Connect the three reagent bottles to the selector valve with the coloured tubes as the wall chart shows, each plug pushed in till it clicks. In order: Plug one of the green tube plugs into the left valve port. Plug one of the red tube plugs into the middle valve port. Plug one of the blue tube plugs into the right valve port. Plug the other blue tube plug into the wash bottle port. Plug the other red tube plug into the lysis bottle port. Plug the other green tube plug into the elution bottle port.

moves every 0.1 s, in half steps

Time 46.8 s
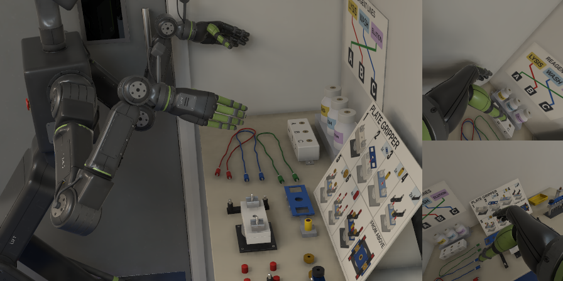C528 R496666600550554568582494443096t515488623i521606624m504606625r487607622l472604602e414700547 L510672729582536456454495411096t515512623i521394624m504394625r487393622l472396602e431724720

R496498501 L496498501
R496492501 L496492501
R499478503e500482500 L498480501e502482499
R499466503e498468501 L499468503e497468499
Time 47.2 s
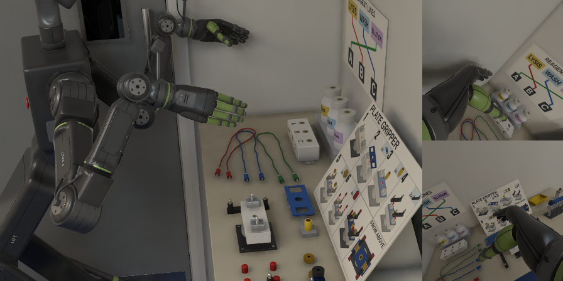C528 R496663600551553568582494443096t515488623i521606624m504606625r487607622l472604602e414698547 L510669729582536456454495411096t515512623i521394624m504394625r487393622l472396602e431722720

R499464503e496468501 L499464503e496466500
R497478503e496480501 L497478503e497478499
R496490501
hold
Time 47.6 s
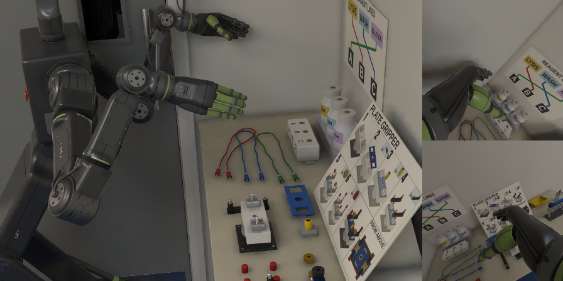C528 R496659600550554568582494443096t515488623i521606624m504606625r487607622l472604602e414693547 L510665729582536456454495411096t515512623i521394624m504394625r487393622l472396602e430717720

hold
hold
hold
Le500500506
Le500502522
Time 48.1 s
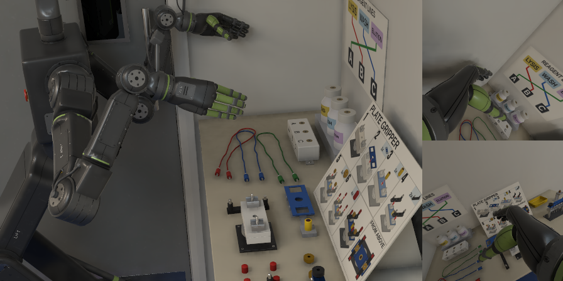C528 R496659600550554568582494443096t515488623i521606624m504606625r487607622l472604602e414693547 L510665729582536456454495411096t515512623i521394624m504394625r487393622l472396602e431717720

Le499502526
hold
hold
hold
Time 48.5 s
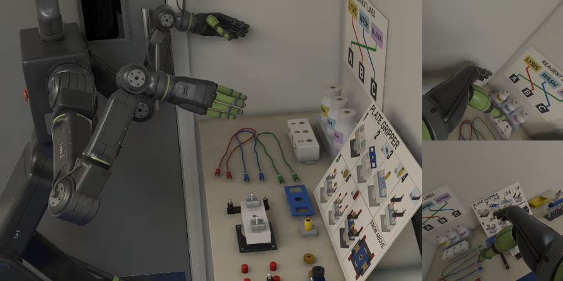C528 R496659600550554568582494443096t515488623i521606624m504606625r487607622l472604602e414693547 L510665729582536456454495411096t515512623i521394624m504394625r487393622l472396602e430718724

B500499500
B501495500
B501487500
B502479500
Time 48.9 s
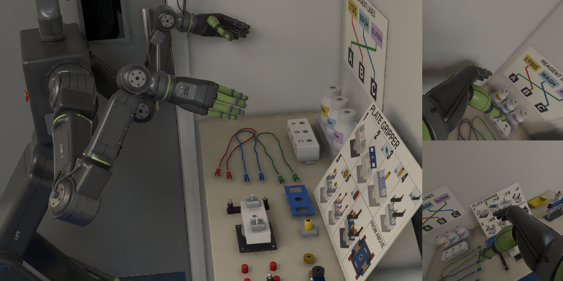C528 R497659598551554567582494443096t515488623i521606624m504606625r487607622l472604602e415693544 L510665727582536455454494411096t515512623i521394624m504394625r487393622l472396602e431718721

B503471501
B505464501
B505458500
B505453500
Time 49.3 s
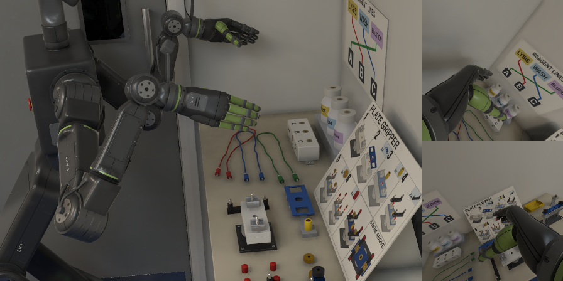C528 R503659581550554568582494443096t515488623i521606624m504606625r487607622l472604602e421693531 L517665711582536456454495411096t515512623i521394624m504394625r487393622l472396602e437718707

B506449501
B507445501
L498498501 B507443501
B506441501
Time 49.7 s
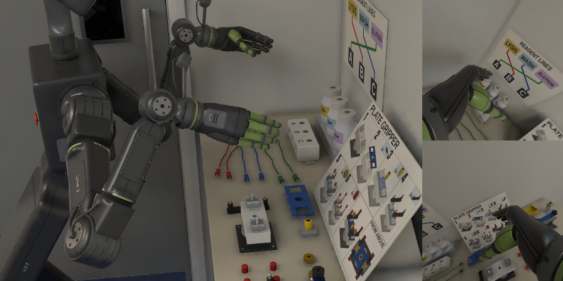C528 R513659559550554568582494444096t515488623i521606624m504606625r487607622l472604602e430693509 L526665689582536456455495411096t515512623i521394624m504394625r487393622l472396602e446718685

B506442501
B506442500
B506445500
B506448501
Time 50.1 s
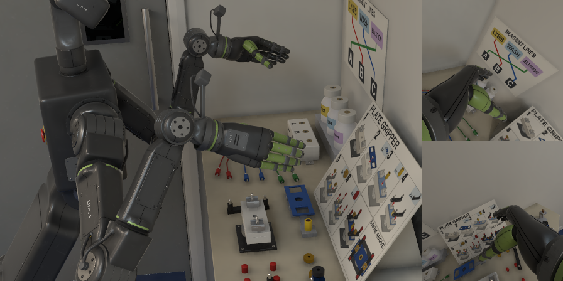C528 R523659536550554568582494444096t515488623i521606624m504606625r487607622l472604602e440693485 L536665665582536456455495411096t515512623i521394624m504394625r487393622l472396602e456718662

B506453501
B505458501
B504464500
B503471500
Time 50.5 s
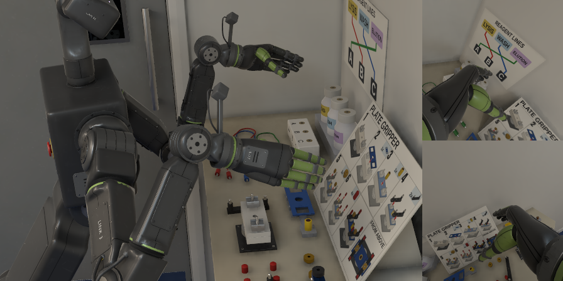C528 R530659520550554568583494444096t515488623i521606624m504606625r487607622l472604602e448693468 L543665650582536456455495411096t515512623i521394624m504394625r487393622l472396602e463718645

B503478500
B502486501
hold
hold
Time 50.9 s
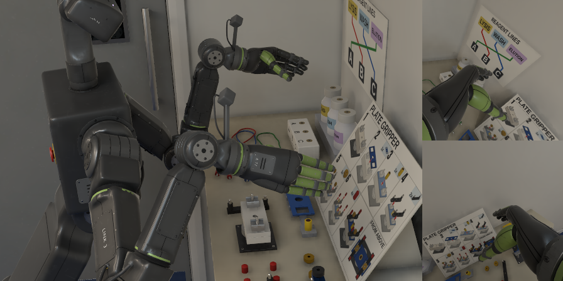C528 R532659515550554568583495444096t515488623i521606624m504606625r487607622l472604602e451693462 L545665645582536456455495411096t515512623i521394624m504394625r487393622l472396602e465718639

hold
hold
hold
hold
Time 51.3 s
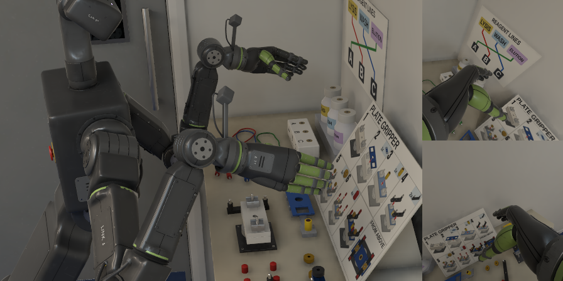C528 R531659516550554568583494444096t515488623i521606624m504606625r487607622l472604602e451693462 L544665646582536456455495411096t515512623i521394624m504394625r487393622l472396602e465718639

hold
hold
hold
L496498501
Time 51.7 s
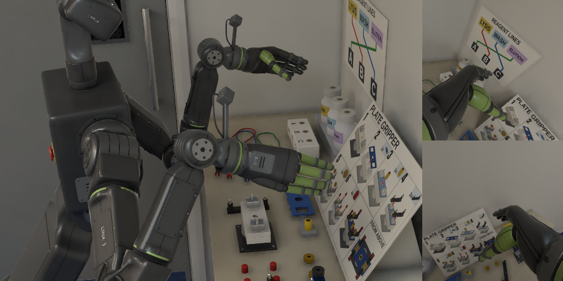C528 R532659516550554568583494444096t515488623i521606624m504606625r487607622l472604602e451693462 L544665646582536456455495411096t515512623i521394624m504394625r487393622l472396602e465718639

Li498500500m500512501r500507501l500501500
Li496500500m500543488r500533498l502518507
Li495500500m501559464r502562474l505549500
Lm502545454r502556453l507563475
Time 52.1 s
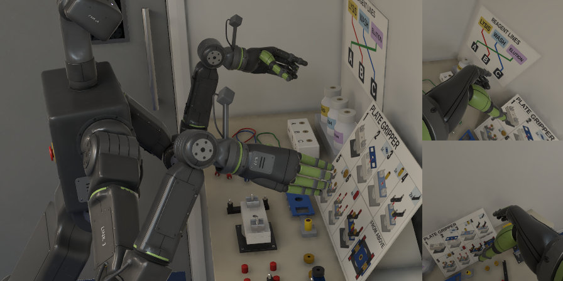C528 R532659516550554568583494444096t515488623i521606624m504606625r487607622l472604602e451693462 L544665645582536456455495411082t515512623i517394624m504436613r487429618l474416609e465718639

L497498503i498500500m502521465r503532451l505545455
Ll503517458
Lm501502493r500501490l500501479
Lm500500495l501500496
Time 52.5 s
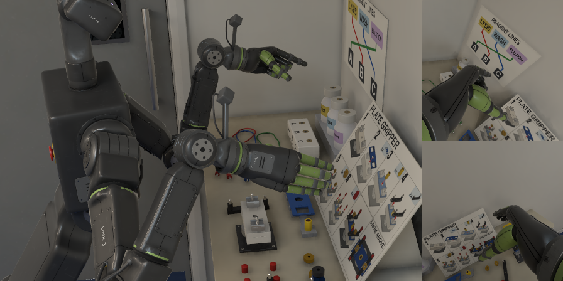C528 R532659516550554568583494444096t515488623i521606624m504606625r487607622l472604602e451693462 L544665645582536456455495411072t515512623i516395624m506457577r490461570l478462562e465718639

L497498503503502501500t500490501i499510501r500499496l501500497
L495500510509504501500t500488501i499511501e499500526
L494506517519508504500t500487501i500513501l500499498e495502560
L495516526530514510500t500490497i500513491e490496596
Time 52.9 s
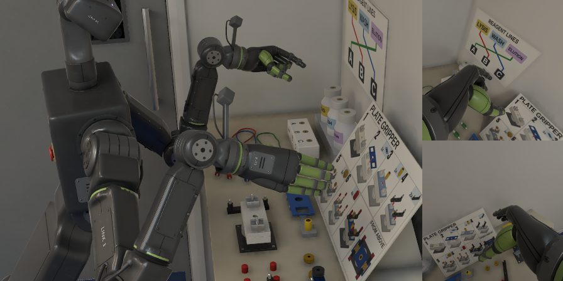C528 R532659516550554568583494444096t515488623i521606624m504606625r487607622l472604602e451693462 L544667648579543457451502413052t515499624i515408625m506456574r490460566l479461560e465718645

L496530529538522515500t500489490i500513486e480488621
L498550529543530522500t501487483i501511483e469482632
L494574517540534527500t501490486i502509490e462488602
R497498499 L488596502533536530500t501489491i502510496e456506559
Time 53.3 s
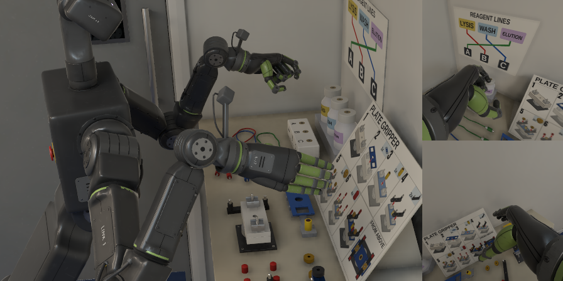C528 R532659516550554568583494444096t515488623i521606624m504606625r487607622l472604602e451693462 L543681652560568458431516429029t517485609i516424608m506456574r490460566l479461560e459716670

L485612493526536529500t500489496i501510499e449520534
L478618493525534525500t501489499i500505500e442526528
L473618497523534521500t501492499i501505500e438526528
L468618501520536520500t500500499i501504498m500500499r500500499l500500499
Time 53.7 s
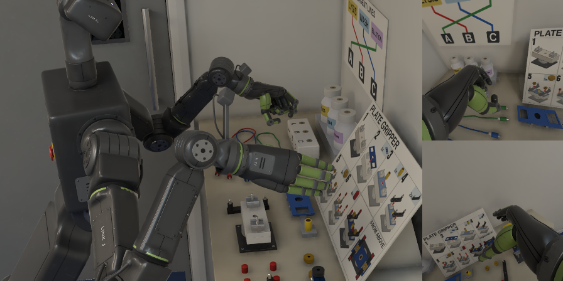C528 R532659516550554568583494444096t515488623i521606624m504606625r487607622l472604602e450694462 L537708651534585459413512452013t517473606i517432608m506456574r490460566l479461560e446720677

L468614499519536521500t499505500i500503500m500501500r501500500l501500500
L468608495515534522500t500501500m500501500
L471596492510532522500t501498500m500500501
L474576495509526518500t501496500
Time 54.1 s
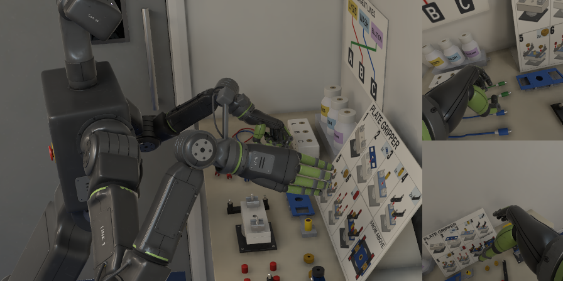C528 R532659516550554568583494444096t515488623i521606624m504606625r487607622l472604602e450694462 L530731650510592463403501477013t517474606i517434608m506457574r491460566l479461560e437723681

L480554499507520512500t500494498i501507497m500499499r499500499l500500499
L485536501505512507500t500498500i500501500m500499500r499500500l499500500
L490518502501506504500i500499500
L494506502501502502500m500500501
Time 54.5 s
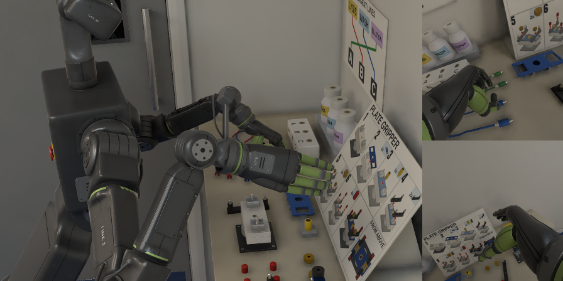C528 R532659516550554568583494444096t515488623i521606624m504606625r487607622l472604602e450694462 L527738650502594465401496485010t518471606i518435607m506456574r490460566l478461560e435723683

Ll501500500
Lt500501500l501500500
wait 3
L497496503
hold
hold
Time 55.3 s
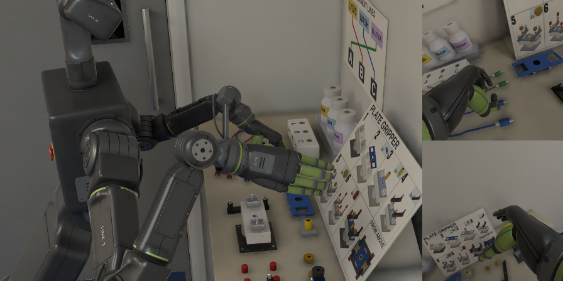C528 R532659516550554568583494444096t515488623i521606624m504606625r487607622l472604602e450694462 L527738650502594466401496485012t518472606i518434608m506456575r490460566l479461560e435723683

hold
L502504495
L508512486
L514518480
L517522476
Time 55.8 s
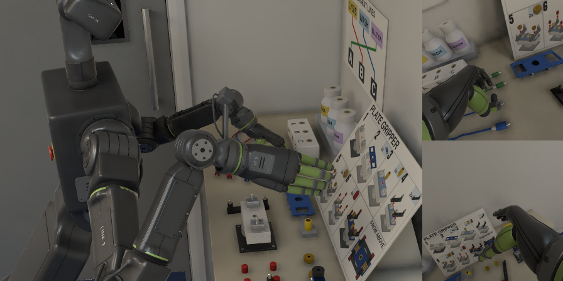C528 R532659516550554568583494444096t515488623i521606624m504606625r487607622l472604602e450694462 L529740647502594465401496485012t518472606i518434608m506456575r490460566l479461560e436723681

L516522479500498500500
L513522482
L505520490
L495516498
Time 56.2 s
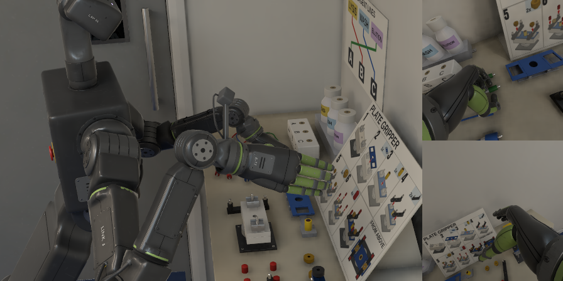C528 R532659516550554568583494444096t515488623i521606624m504606625r487607622l472604602e450694462 L532745643502594466401496484012t518472606i518434608m506456575r490460566l479461560e438725677

L489510500
L487504501
L489506500
L494508500
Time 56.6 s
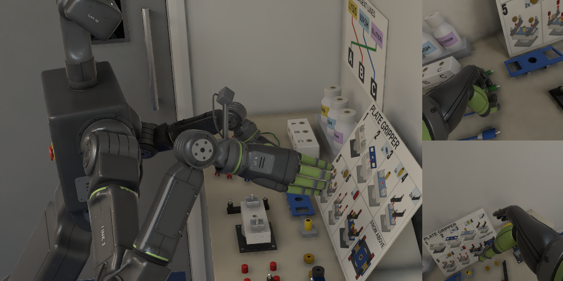C528 R531659516550554568583494444096t515488623i521606624m504606625r487607622l472604602e450694462 L530747643502594466401496484012t518472606i518434608m506456575r490460566l479461560e436726677

hold
hold
hold
L498502501
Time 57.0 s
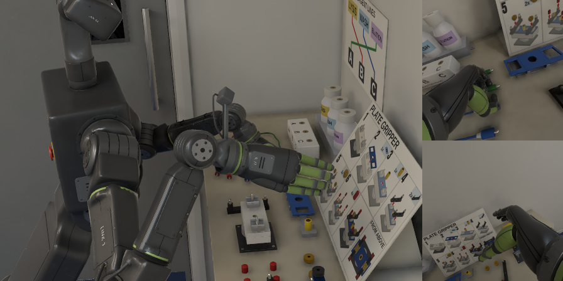C528 R532659516550554568583494444096t515488623i521606624m504606625r487607622l472604602e450694462 L530748643502594466401496484012t518472606i518435607m506456575r490460566l479461560e435726677

L498504501t500495500i500504501
hold
L496504501i500504501
Li501504500
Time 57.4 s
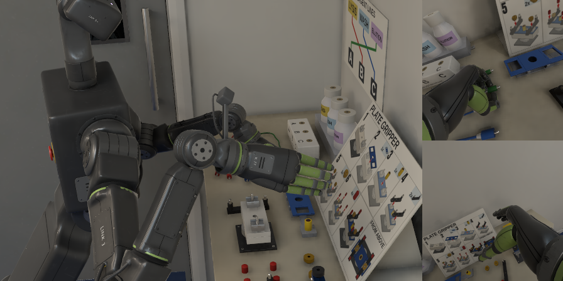C528 R531659516550554568583494444096t515488623i521606624m504606625r487607622l472604602e450694462 L530748643503594466401497484006t518468606i518438607m506456575r490460566l479461560e435726677

Lt500499500i501505500
Lt500498500
Lt500501500i500501500
Lt500496497i500504498m500500497r500500498l500500498
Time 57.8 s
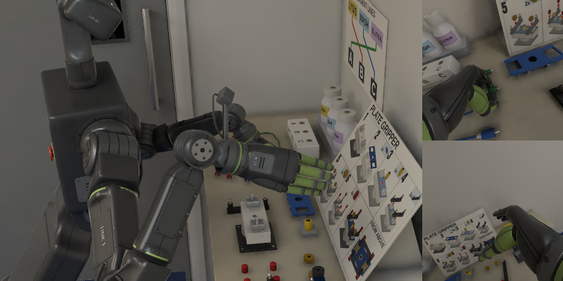C528 R531659516550554568583494444096t515488623i521606624m504606625r487607622l472604602e450694462 L530748643503594466401497484003t518467606i519441607m506456575r490460566l479461560e435726677

Lt501491495i501508495r500500497
Lt501489494i502509495m500500497l501500497
Lt501489495i502510496m500500497r500500497
Lm500500497r500500497l501499497
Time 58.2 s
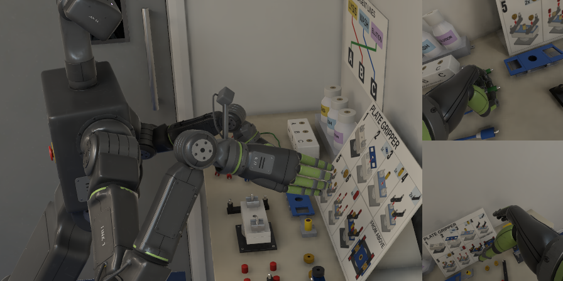C528 R531659516550554568583494444096t515488623i521606624m504606625r487607622l472604602e450694462 L530748643502594466401496484001t518465605i520442606m506456571r490460563l479461557e435726677

Lm500500497
Lm500500497r500500497l500500498
Lm500500497l500500498
L498500501m500500497r500499497l500500498
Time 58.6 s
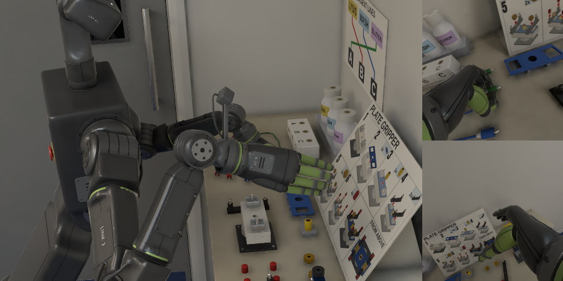C528 R531659516550554568583494444096t515488623i521606624m504606625r487607622l472604602e450694462 L530748643502594466401497484001t518465605i519442606m506456567r490460560l479460554e435726677

L498494501
L498488501m500500497r500499498l500499498
L499478503504500499500t501491496i501508496r500499498
L500468506507502497500t501495498i500505498m500499498
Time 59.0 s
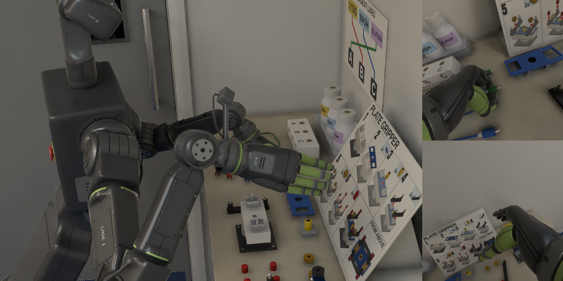C528 R532659516550554568583494444096t515488623i521606624m504606625r487607622l472604602e450694462 L530746643502594467401497484001t518465606i519442607m506456564r490459557l478459552e436726677

L506454517521506492500t501496499i500504499r500499499l500499499
L513442534534510489500t500496498r500498499
L520440552544512487500
L526446567547512488500
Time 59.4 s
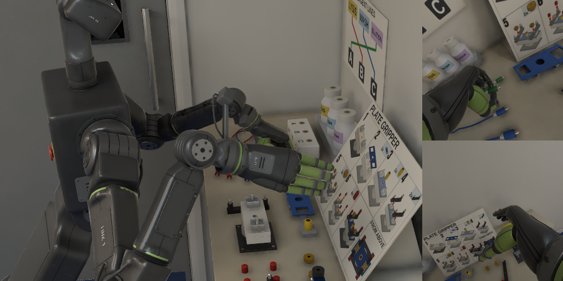C528 R532659516550554568583494444096t515488623i521606624m504606625r487607622l472604602e450694462 L533735651508599489401507491002t518466606i519442608m506455563r490457556l478458551e441720682

L529452577549512488500
L531460582549512488500
L530468585548512490500t501494498i501505497
L530472585548512492500t501493497i501507496
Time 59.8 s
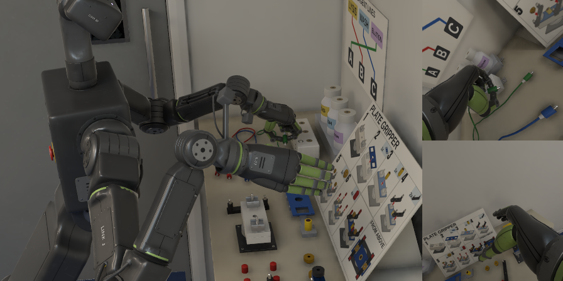C528 R532659516550554568583494444096t515488623i521606624m504606625r487607622l472604602e450694462 L540727669516596524401515504002t518466606i519442608m506455563r490457556l478458551e445712689

L533478586550512491500t501492496i501508495
L534482588550512491500t501491495i502509495
L534486588549512494500t501489495i502510495
L532492589549510494500t501489495i502510495
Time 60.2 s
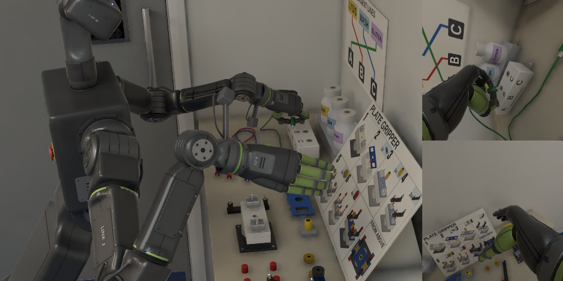C528 R532659516550554568583494444096t515488623i521606624m504606625r487607622l472604602e450694462 L548722690524579556403515520002t518465606i519442607m506455563r490457556l478458551e445705695

L530498585549510494500t501488494i502511494
L528504579550512496500
L524512564551512498500
L516520547549510499500
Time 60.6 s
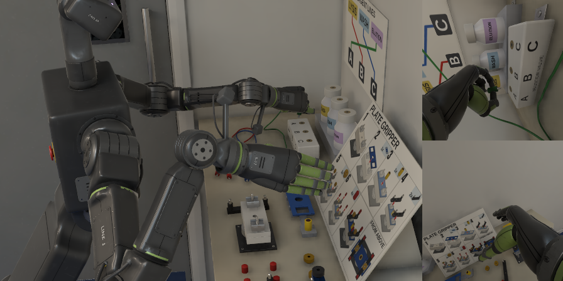C528 R532659516550554568583494444096t515488623i521606624m504606625r487607622l472604602e450694462 L555722708531553579406507532001t517465606i522443607m506455563r490457556l478458551e445703697

L508520527538508498500
L502518512527506498500t502490495i499509495
L499510503515504499500t502493497i498506497
Lt502495498i498505498
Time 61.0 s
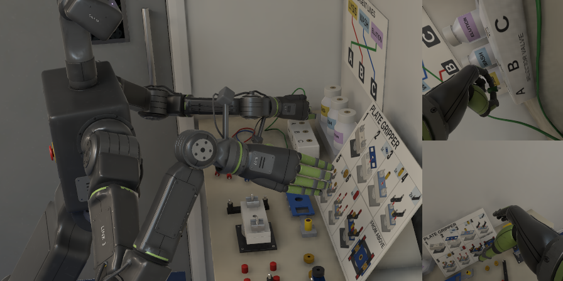C528 R532659516550554568583494444096t515488623i521606624m504606625r487607622l472604602e450694462 L557726712535534587407500537002t518465606i520443607m506455563r490457556l478458551e444705695

L498498501
hold
hold
L498504501500500494500
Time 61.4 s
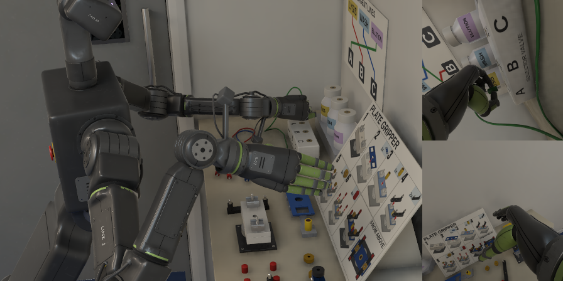C528 R532659516550554568583494444096t515488623i521606624m504606625r487607622l472604602e450694462 L557726712535534587407500537002t519466607i519442608m506455563r490457556l478458551e444705695

L499510498498500490500
L499514498497500493500
L498510501500500494500
L498510501e499502498
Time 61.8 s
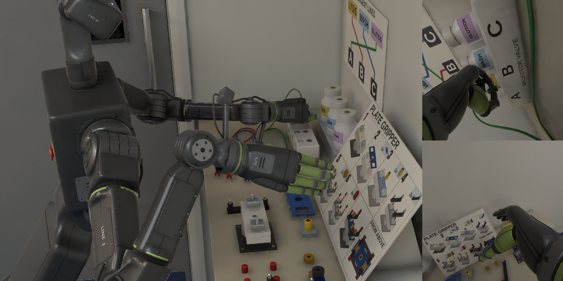C528 R532659516550554568583494444096t515488623i521606624m504606625r487607622l472604602e450694462 L557728711537533587407506537002t519466607i519442608m506455563r490457556l478458551e443708694

L498508501
L497506503
L496508501
Lt501493497i501506497
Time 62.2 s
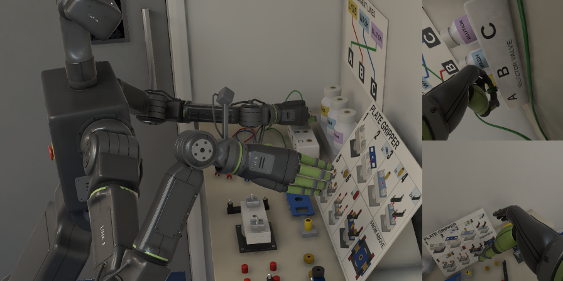C528 R531659516550554568583494444096t515488623i521606624m504606625r487607622l472604602e450694462 L557730711537532587408506538002t518466606i519442608m506455563r490457556l478458551e443708694

Lt501491496i501508496
Lt502490495i502509495
Lt502489495i502510495
L499504503498500501500t503486493i503513493
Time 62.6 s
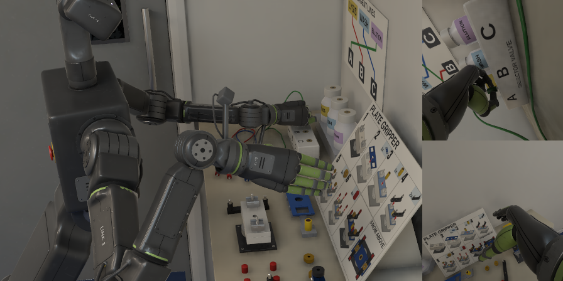C528 R532659516550554568583494444096t515488623i521606624m504606625r487607622l472604602e450694462 L557730711537532587408506538002t517465606i519442607m506455563r490457556l478458551e443708694

L496506501495500498500t503481489i503518488
L494508502492500495500t503480488i504518488
L494510502491500493500
L494512502491500493500t504480488
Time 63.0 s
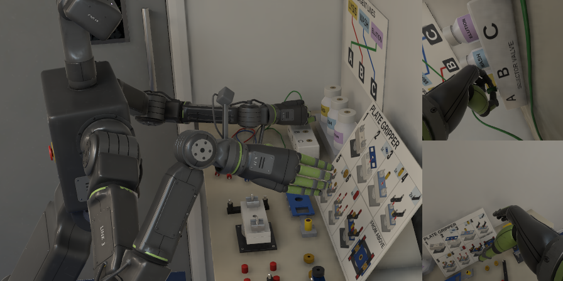C528 R531659516550554568583494444096t515488623i521606624m504606625r487607622l472604602e450694462 L557730711539535585408512537001t517465606i519443607m506455563r490457556l478458551e442709694

L496516501492500497500
L496520501
L496524501
L496528501498500501500
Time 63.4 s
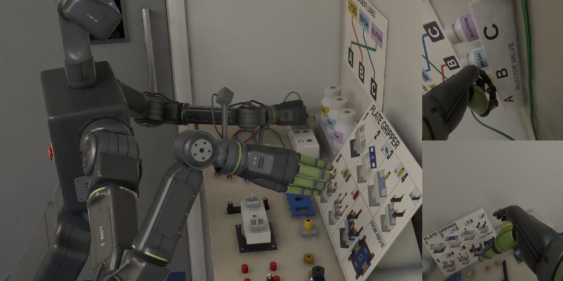C528 R531659516550553568583494444096t515488623i521606624m504606625r487607622l472604602e450694462 L557731712540537584408515537001t516465606i519443607m506455563r490457556l478458551e442710693

L496530501
L496528501
hold
hold
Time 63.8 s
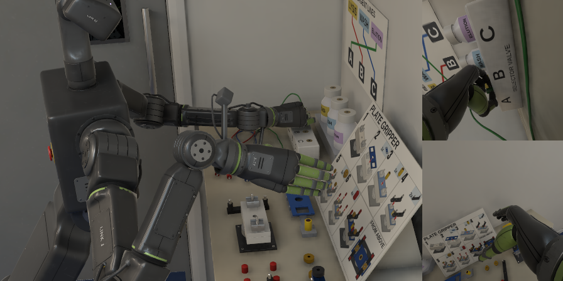C528 R531659515550553568583494444096t515488623i521606624m504606625r487607622l472604602e450694462 L557732711540537584408516537001t515464606i518442607m506455563r490457556l478458551e441710693

hold
hold
L497516503
L495510504
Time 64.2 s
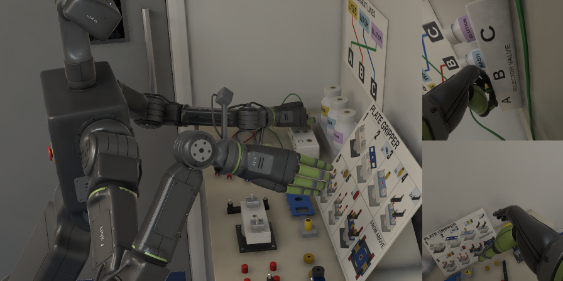C528 R531659515550553568583494444096t515488623i521606624m504606625r487607622l472604602e450693462 L557732711540537584408516537001t516464606i519442607m506455563r490457556l478458551e441710693

L495502504
L495498504t505485492i503515491
L495498504t501494498i501506498
Lt499501500i500499500
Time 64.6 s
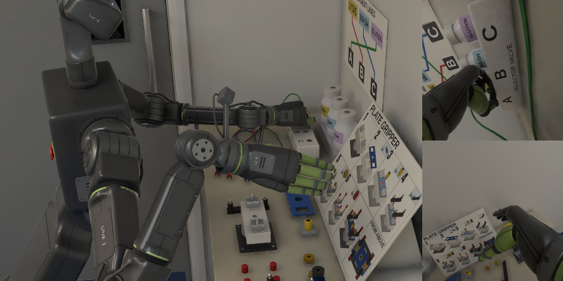C528 R532659516550554568583494444096t515488623i521606624m504606625r487607622l472604602e450693462 L557732711540538584408515537001t517465606i519442608m506455563r490457556l478458551e441710693

Lt499503500i500497500
Lt499505500i499496500
Lt500508501i499493499m500501505r500502504l500502504
Lt501504500i499493500m500501506l500501503
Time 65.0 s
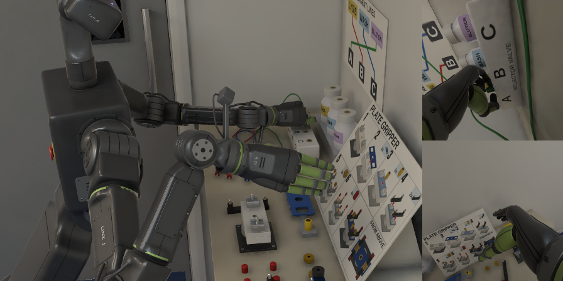C528 R532659516550554568583494444096t515488623i521606624m504606625r487607622l472604602e450694462 L557732712539537584408515537011t516472607i518436607m506456565r490458558l478459553e441710693

Lm500500506r500502507l501502506
L497496499i500500501m500500506r500500504
L496494495m500500505r500500502l500500503
L494492490i500502500m500501504r500500502l500500502
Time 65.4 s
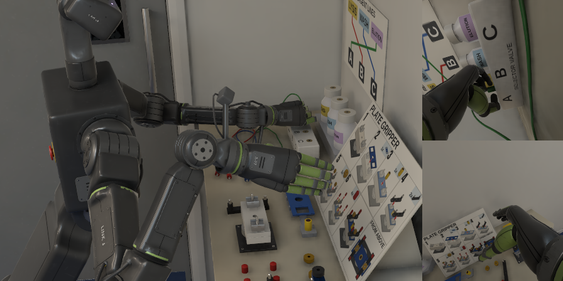C528 R532659516550554568583494444096t515488623i521606624m504606625r487607622l472604602e450694462 L556731711539538584408515537012t517472606i518434608m506456573r490459562l478460557e441710694

L490490485498500501500m500500502l500500502
L483488479493500503500
L465486464479498508500r500500502
L447484450466496513500
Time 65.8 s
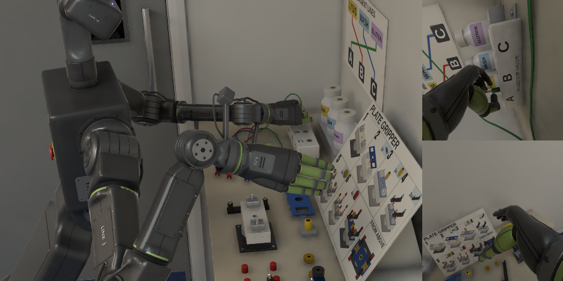C528 R532659516550554568583494444096t515488623i521606624m504606625r487607622l472604602e450694462 L551730704537548580407515534011t517472606i517434608m506456574r490459565l478461559e439709695

L432486440459498516500
L420492436455498517500r500501501e465486526
L414496437455496517500e462488525
L413498439455496517500
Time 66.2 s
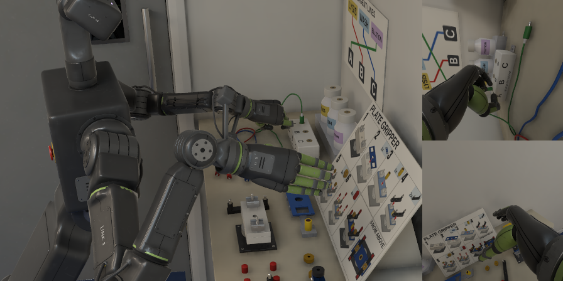C528 R532659516550554568583494444096t515488623i521606624m504606625r487607622l472604602e450694462 L536729692530572563405514529011t517472606i517434608m506456574r490460566l478461559e431707700

L413502441453496518500
L412504444453496518500
L410508444454496520500
L411510446454498520500
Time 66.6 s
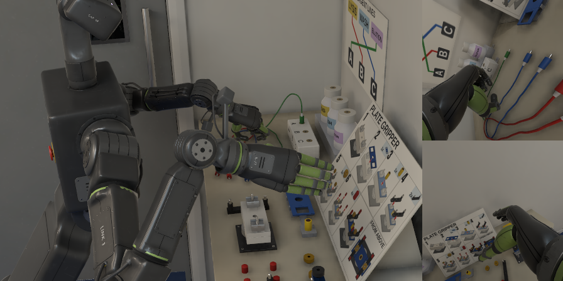C528 R531659516550554568583494444096t515488623i521606624m504606625r487607622l472604602e450694462 L514731676516593532403509522011t517472606i517434608m506456574r490460566l478461559e421705704

L412514448453498518500
L412516448453496518500
L416518453455496517500
L422522457455496517500
